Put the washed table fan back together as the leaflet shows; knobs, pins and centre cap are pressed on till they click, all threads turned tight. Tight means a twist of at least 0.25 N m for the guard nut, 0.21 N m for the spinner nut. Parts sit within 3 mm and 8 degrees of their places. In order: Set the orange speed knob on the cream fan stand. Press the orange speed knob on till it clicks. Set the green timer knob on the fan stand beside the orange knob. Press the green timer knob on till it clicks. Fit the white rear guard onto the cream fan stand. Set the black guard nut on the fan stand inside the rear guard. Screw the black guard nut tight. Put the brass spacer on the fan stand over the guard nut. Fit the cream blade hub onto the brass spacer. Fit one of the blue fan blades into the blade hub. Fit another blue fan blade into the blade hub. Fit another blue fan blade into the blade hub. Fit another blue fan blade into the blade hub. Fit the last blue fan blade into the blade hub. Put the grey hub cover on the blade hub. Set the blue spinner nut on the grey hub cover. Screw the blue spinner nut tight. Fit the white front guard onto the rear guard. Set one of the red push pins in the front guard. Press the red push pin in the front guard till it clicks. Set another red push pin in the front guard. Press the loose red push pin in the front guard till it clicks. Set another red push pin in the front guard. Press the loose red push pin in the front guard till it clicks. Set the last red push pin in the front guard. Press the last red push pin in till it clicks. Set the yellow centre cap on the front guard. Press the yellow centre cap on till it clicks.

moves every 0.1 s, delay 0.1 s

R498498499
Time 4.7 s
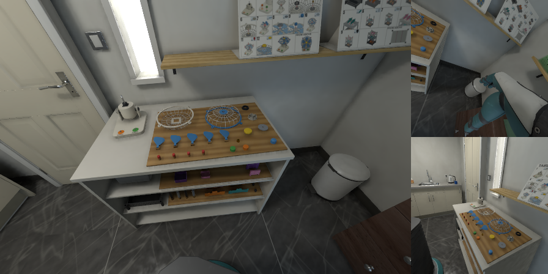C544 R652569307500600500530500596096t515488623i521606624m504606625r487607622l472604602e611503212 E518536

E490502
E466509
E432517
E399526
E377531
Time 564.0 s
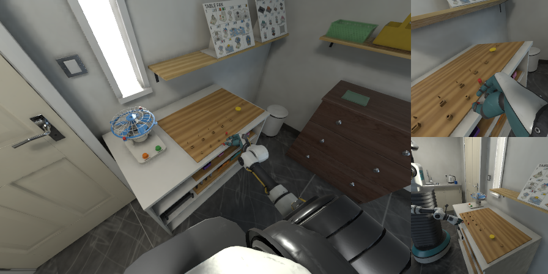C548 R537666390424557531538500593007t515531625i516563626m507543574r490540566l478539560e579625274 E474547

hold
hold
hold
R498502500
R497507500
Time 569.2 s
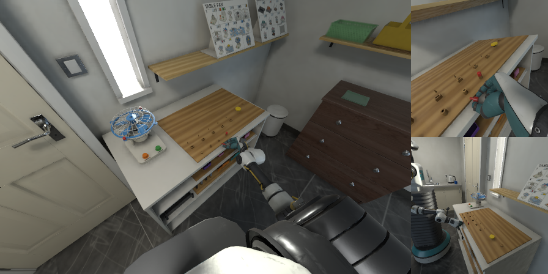C548 R535675391423557528534500594005t516532624i516561626m507544570r490541562l479539556e575626277 E474547

Rm500500501r500500501
hold
hold
Rt499505500i500495500m500500503r500500503l500500503
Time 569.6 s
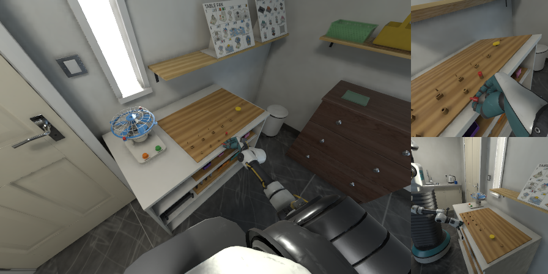C548 R535675391422557526532500595005t516532624i516561626m507544571r490541563l478539557e576626278 E474547

hold
Ri501494500
Rt500503498i501496498
Rt500504498i501495498m500500498r500500498l501500498
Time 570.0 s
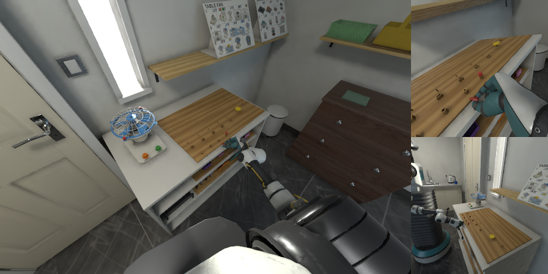C548 R535675391422557526532500595002t516534625i516559626m507544574r490541566l478539559e576626278 E474547

Ri500496498m500500497r500500497
Rm500500497l501500497
Rm500500497r500500497
hold
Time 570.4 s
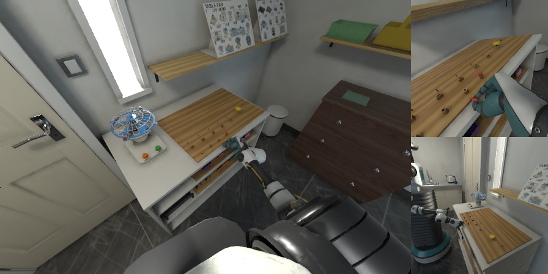C548 R535675391422557526532500595003t516534624i516558626m507544570r491541562l479539556e576626278 E474547

Rm500500498l500501499
R499496499
R499493499
R499489499
R499488499
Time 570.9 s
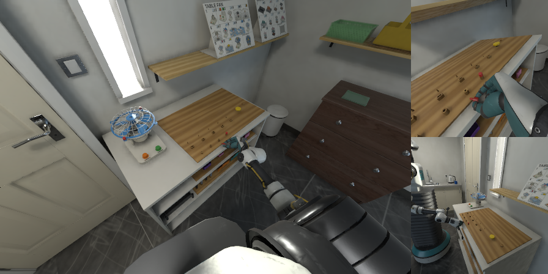C548 R535674391422557526532500595003t516534624i516558626m507544569r491541561l479540555e576626278 E474547

R499484500
R498480501
R495479504
R489482509
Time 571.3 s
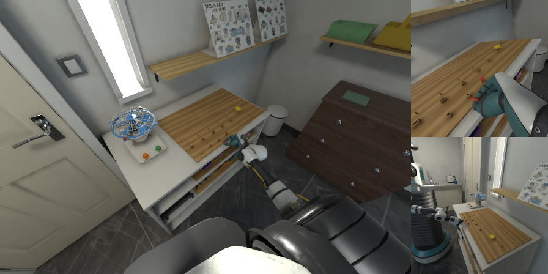C548 R535667391422557526532500595003t516534624i516558626m507544569r491541561l479540555e578625277 E474547

R485487513
R484491515
R487494512
hold
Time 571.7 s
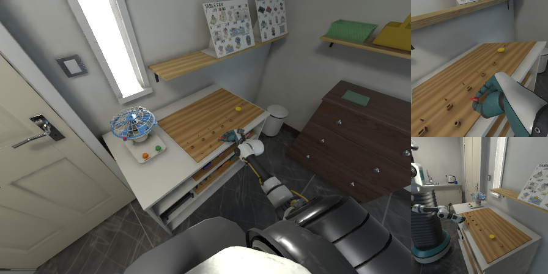C548 R530664396422557526532500595003t516534624i516558626m507544569r491541561l479540555e573626281 E474547

R497498501
hold
hold
hold
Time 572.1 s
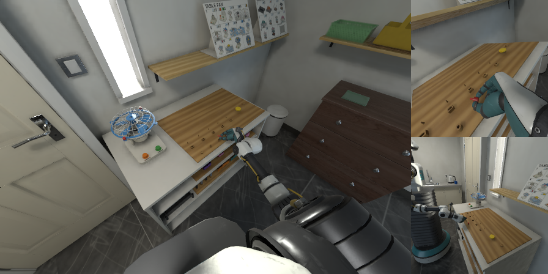C548 R529664397422557526532500595003t516534624i516558626m507544569r491541561l479540555e572626282 E474547

R499496500503496494500
R498494500506493487500
R497492500508490483500
R496493499508490483500
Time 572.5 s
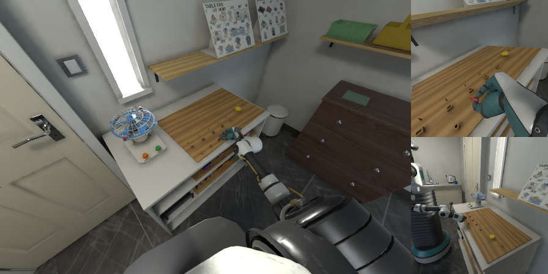C548 R529663397428565525525491596003t516534624i516558626m507544569r491541561l479540555e572625282 E474547

R496493499508490483500
R497493499508490483500
R497493499508490483500
R497493500508490483500
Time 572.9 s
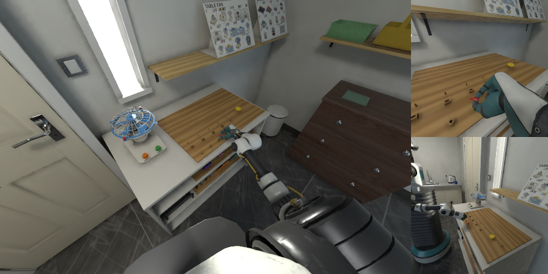C548 R528661397439575523511479597003t516534624i516558626m507544569r491541561l479540555e572625283 E474547

R496493500508490483500
R495493499508490483500
R496493499508490484500
R496493499508490483500
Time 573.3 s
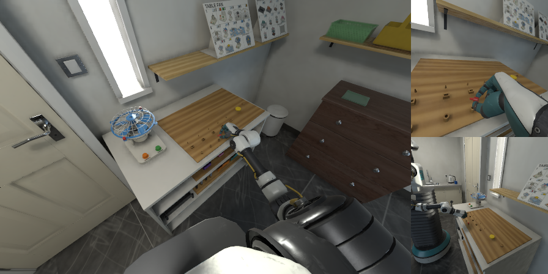C548 R528660397455586525490467594003t516534624i516558626m507544569r491541561l479540555e571625284 E474547

R497494499507490483500
R496494498507490483500
R496494498507490484500
R496494499508490484500
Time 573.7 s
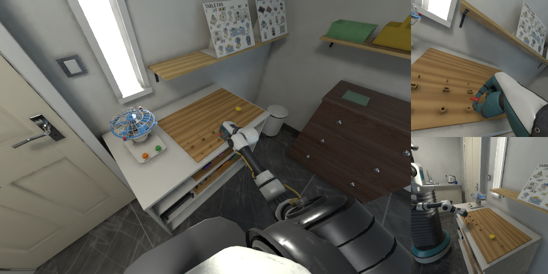C548 R527658397471591529471463588003t516534624i516558626m507544569r491541561l479540555e569626285 E474547

R496494499508490484500
R496494499508490483500t501505499r499501499l500500499
R496494498508490483500
R496495498508490483500
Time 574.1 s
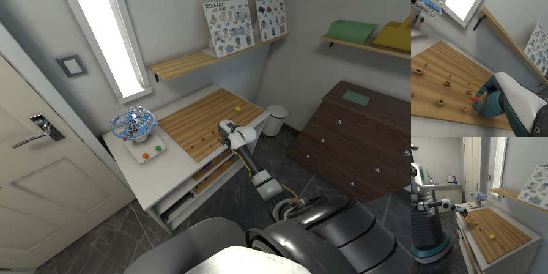C548 R527657397486592536452462579003t516534624i516558626m507544569r490541561l479540555e567626285 E474547

R496495498508490483500
R496495498508490484500
R497495498508490483500
R497495498508490483500
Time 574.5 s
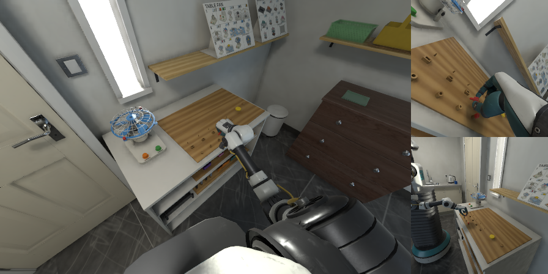C548 R526655397499590543436466569002t516534624i516558626m507544569r490541560l479540555e565627285 E474547

R497495498508490483500
R496495498508490484500
R497495498508490483500
R497496498507490483500
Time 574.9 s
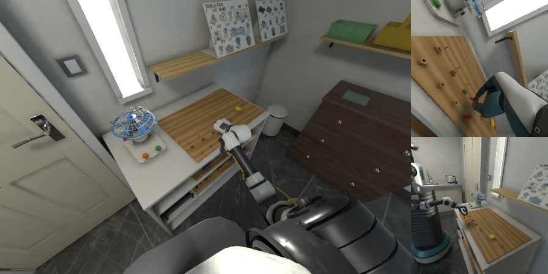C548 R525654397513583555420476555002t516534624i516558626m507544569r490541560l479540555e561629284 E474547

R497496498507490483500
R497496498508490483500
R497495498508490483500
R497496498507491485500
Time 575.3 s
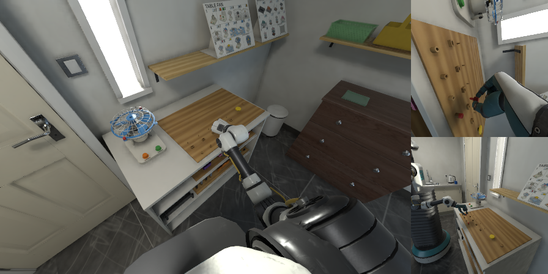C548 R525653397522574563411488544002t516534624i516558626m507544569r490541560l479540555e559629283 E474547

R498496499505494490500
R499498499
R500499499501499499500
hold
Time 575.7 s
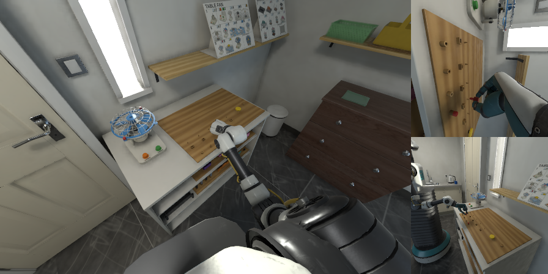C548 R525652398525568569407497537002t516534624i516558626m507544569r490541560l479540555e558630282 E474547

hold
R499498499
R499502499
R499508499
R499514499
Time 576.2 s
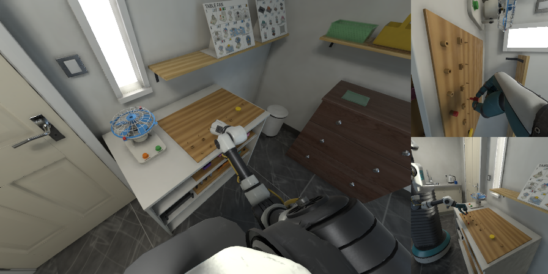C548 R525653398525568569407497537002t516534624i516558626m507544569r490541560l479540555e557630282 E474547

R499516499
R499517499
R499516500
R500516500
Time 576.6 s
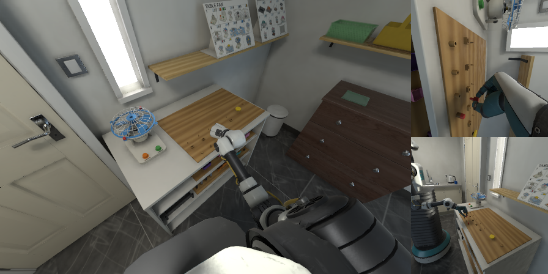C548 R525660398525568569407497537002t516534624i516558626m507544569r490541560l479540555e556631281 E474547

R500515500
R499512499
R499507499
R499501499
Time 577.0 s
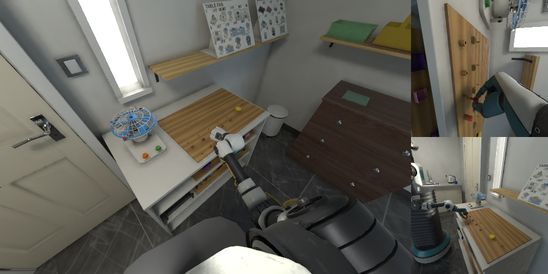C548 R525665398525568569407496537002t516534624i516558626m507544569r490541560l479540555e555631280 E474547

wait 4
R500498499
hold
hold
R500499498
R500500498
R499501498
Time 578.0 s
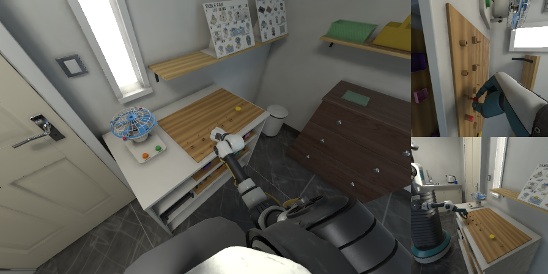C548 R525666398525568569407496537002t516534624i516558626m507544569r490541560l479540555e555631280 E474547

R499501499
R499501499
hold
hold
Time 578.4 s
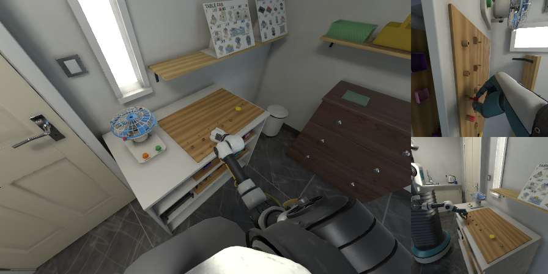C548 R525667397525568569407497537002t516534624i516558626m507544569r490541560l479540555e555631280 E474547

hold
hold
R499499499
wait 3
R500499499
R500500499
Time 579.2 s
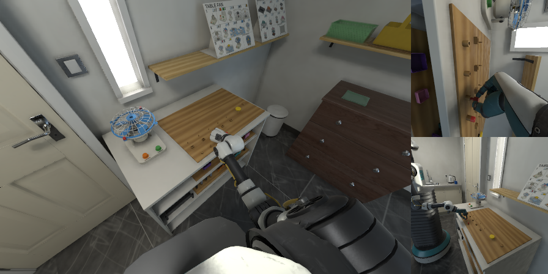C548 R525667397525568569407496537002t516534624i516558626m507544569r490541560l479540555e555631280 E474547

hold
hold
hold
R499500499
R499501499
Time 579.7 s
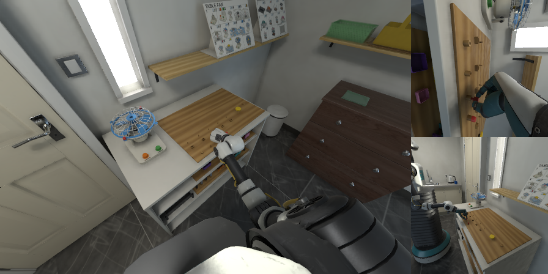C548 R525667397525568569407496537002t516534624i516558626m507544569r490541560l479540555e555631280 E474547

R499502499
R499502499
hold
hold
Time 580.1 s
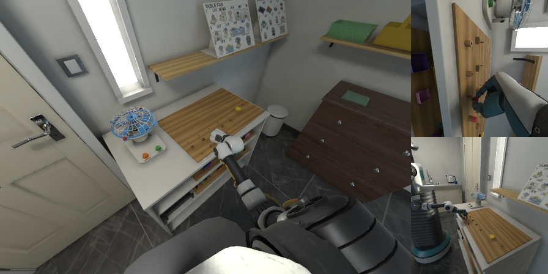C548 R525668397525568569407496537002t516534624i516558626m507544569r490541560l479540555e554631280 E474547

hold
Rt500503499i500497499
Rt500501500i500499500
Rt500499500i500501500
Rt500497500i500503500
hold
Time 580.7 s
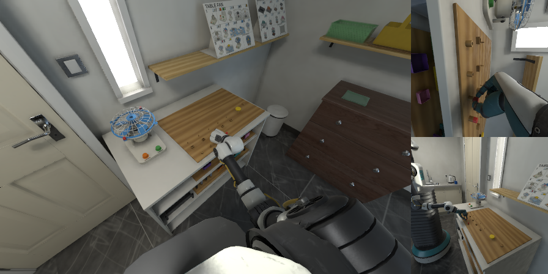C548 R525669397525568569407496537004t516533624i516559626m507544569r490541560l479540555e554631280 E474547

hold
Rt500496500i499506500m500500502r500500502l500500502
Ri499505500m500499503l500499503
Rt499497500m500499504l501498503
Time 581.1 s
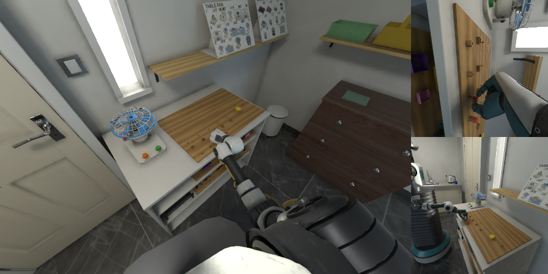C548 R525669397525568569407496537010t516529624i515564626m507544570r490541561l478540556e554631280 E474547

Rr500500502l501499503
Rm499500502r500500502
R499493497r500500502
R498487495m500501501
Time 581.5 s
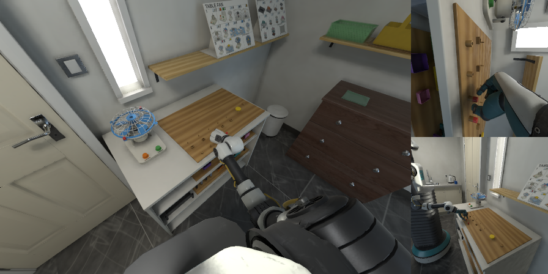C548 R525668397525568569407496537012t515527624i515566626m506543573r490541564l479539559e554631280 E474547

R498481495r500499501
R498477497m500500501
R500474501r500499501
R501474504
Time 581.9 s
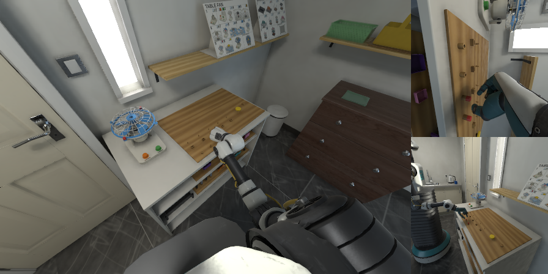C548 R524661396525568569407497537013t515527624i515566626m506543574r490540565l479539559e556631279 E474547

R501481504
hold
hold
hold
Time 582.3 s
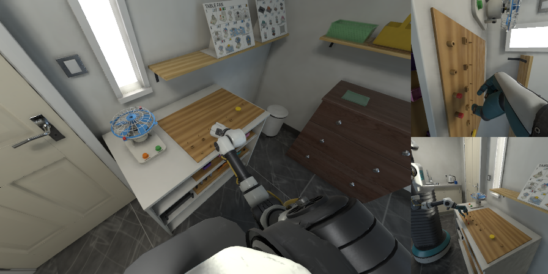C548 R525657397525568569407496537013t515527624i515566626m506543574r490540566l479539559e557631281 E474547

Rt500499500i500502500
Rt500491502i500512502m499501512
Rt500477502i502524502m498514535
Rt500467499i506532499m498537546
Rt500470497i505526497m499557537
Ri507516497m502546516
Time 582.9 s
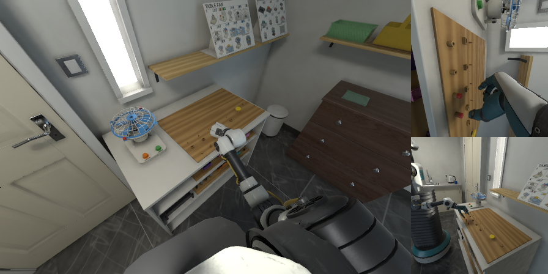C548 R525657397525568569407496537051t515507626i517590628m504556609r490540566l479539559e557631281 E474547

Rm502529502
Rm502512499
hold
hold
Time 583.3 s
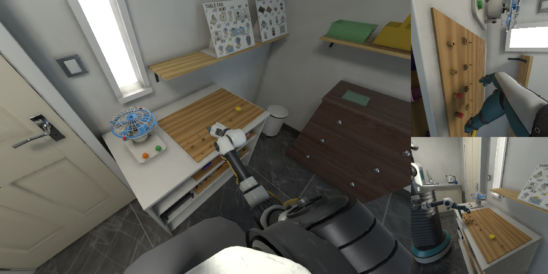C548 R525657397525568569407496537096t515488623i524606624m506606625r490540566l479539559e557631281 E474547

R500497501489501504500t500511501i500485501m500488500
R501495503479502508500
R502493505471503512500t500514501i500487500m500488500
R502496504470504512500t500512500i500489500m500488500
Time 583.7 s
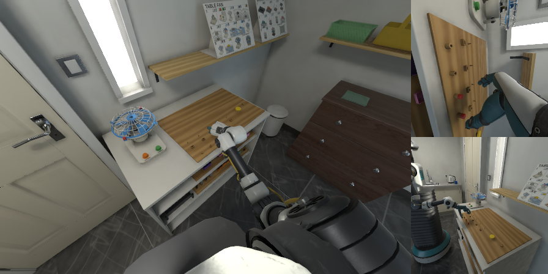C548 R525657398522579557408497539080t515498624i524592625m506595625r490540566l479539559e558627289 E474547

R502496504470504513500t500512500i500488500m500488500
R501496504471503513500t500512500i500488500m500488500
R502495504471503513500t500511500i500488500m500488500
R502496504472503512500t500510500i500488500m500488500
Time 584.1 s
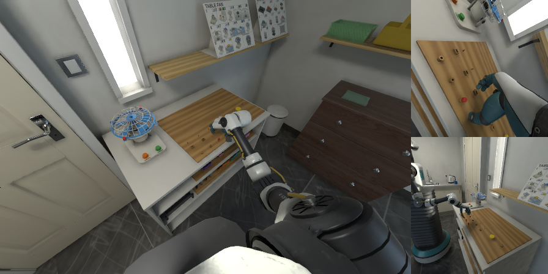C549 R525657398509597522410498544052t515513625i524578625m506581625r490540566l479539559e558617304 E474547

R501496502481502508500t500509500i500493500m500488500
R500497500t500509500i500495500m500495500
Rt500503500i500497500m500495500
Rt500504500
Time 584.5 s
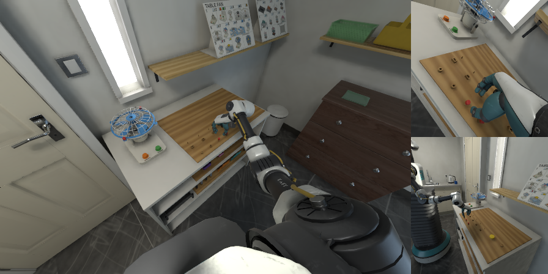C549 R525656398500600500411500546030t515524625i524568625m506569625r490540566l479539559e557612310 E474547

Rt500503499i500498499m500497499
R500504499t500503500i500499500m500499500
R499513500
R499520499i500501500
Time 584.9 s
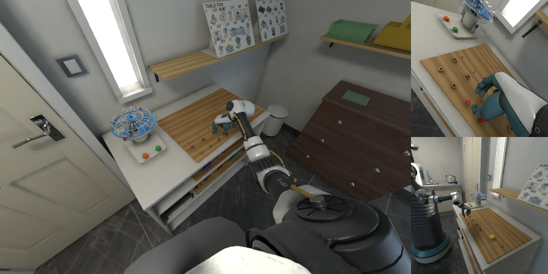C548 R525657398500600500411500546024t515527624i524566625m506566625r490540566l479539559e556612311 E474547

R499522499
R500520499
R500518499
R499512499
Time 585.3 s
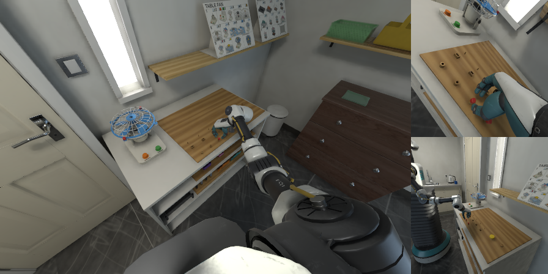C549 R525666398500600500411500546024t515527625i524567625m506567625r490540566l479539559e554612311 E474547

R499506498
hold
hold
Rt500506500i500496501m500495500
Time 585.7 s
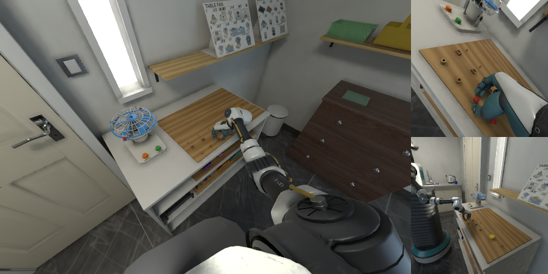C549 R525669398500600500411500546024t515527625i524567625m506567625r490540566l479539559e553613310 E474547

hold
Rt500506500i500495500m500495500
Rt500505500i500493500m500494500
Rt500505500i500494500m500495500
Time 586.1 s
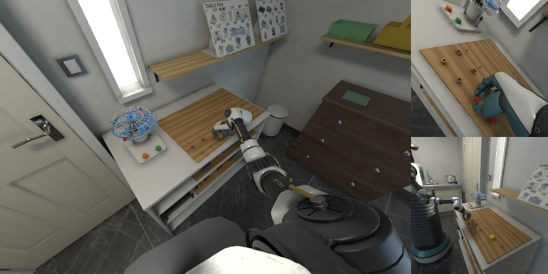C549 R525669398500600500411500546013t515533625i524562626m506561626r490540566l479539559e553613310 E474547

Rt500505500i500494500m500494500
R499498499t500500499i500493499m500494499
Rt500503499i499497499m500499499
Rt501509497i499497498m500498498r500500499l500500499
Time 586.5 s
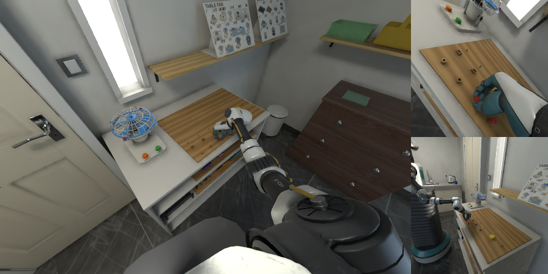C549 R525669398500600500411500546007t515534625i525556626m506555626r490540566l479539559e553612311 E474547

Rt501514496i499497498m500498498r500500497l500500497
Rl501500497
Rt501511497i499495499r500500497
Rm499496498r500500497l501501498
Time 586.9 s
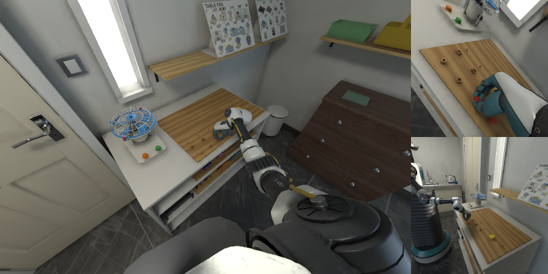C549 R525669398500600500411500546005t515536624i524557625m507556625r490540563l479539557e553612311 E474547

Rl500500498
Rr500500497l500500498
Rr500501497l500500498
R499495499
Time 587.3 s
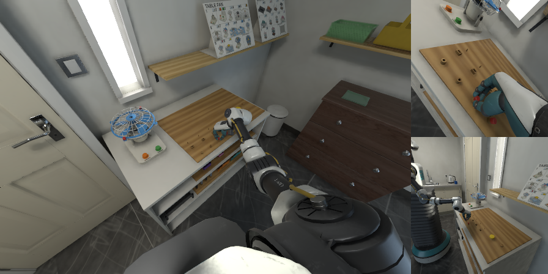C549 R525669398500600500411500546005t515536625i524556626m506556625r490540560l479539554e553612311 E474547

R499493499m500497499r500501498l500501498
R500493499
hold
Ri498494498r500501499l500501499
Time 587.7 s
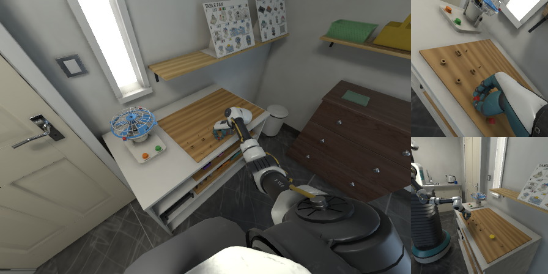C549 R525668398500600500411500546005t515537625i525557626m506556625r490541558l478540552e553612311 E474547

hold
hold
R499490499r499501499l500501499
R499482499
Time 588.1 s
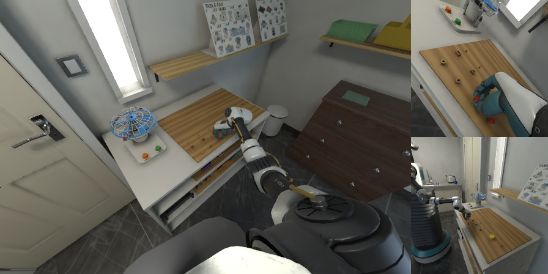C549 R525667398500600500411500546005t515537625i524557626m506556625r490542557l478541551e554612311 E474547

R499471499
R500465498500501500500
R500457501500506500500
R499455504500512500500
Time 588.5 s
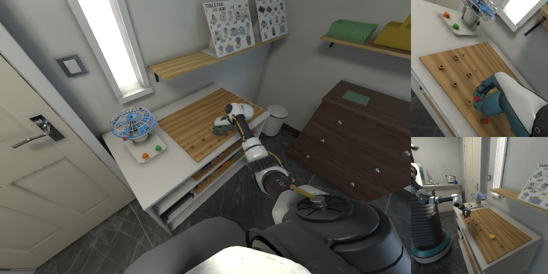C549 R525659399500600500411500546005t515537624i524557626m506556625r490542556l478542551e556612310 E474547

R497454507500520500500
R497456509500525500500
R497465508500527500500
R498475506500526500500
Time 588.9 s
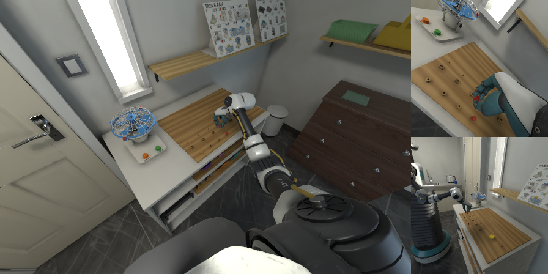C549 R525641402500600500427500568005t515537624i524557626m506556625r490542556l478542551e556612311 E474547

R498483503500528500500
R499485502500530500500
R499487502500531500500
R499487502500531500500
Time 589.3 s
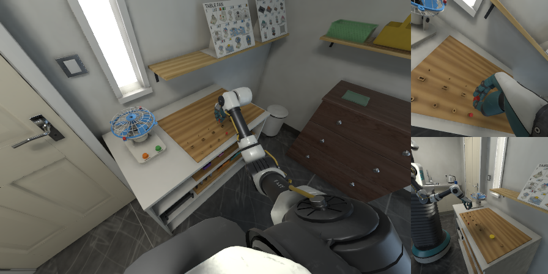C549 R524635403500600500456500590005t515537624i524557626m506556625r490542556l478542551e550614309 E474547

R499487502500531500500
R498486502500531500500
R499487502500531499500
R498487502500531499500
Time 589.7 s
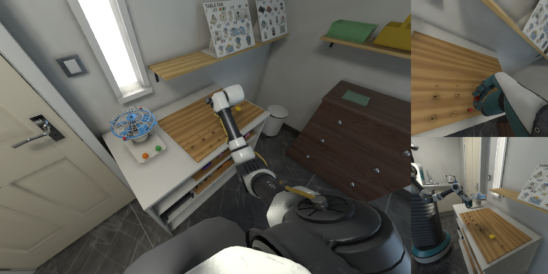C549 R524631405500600500494500600005t515537624i524557626m506556625r490542556l478542551e541614310 E474547

R499487502500531499500t502509497i498493497m500497499r500501500
R499486502500531500500
R499486503500532499500
R499487502500530499500
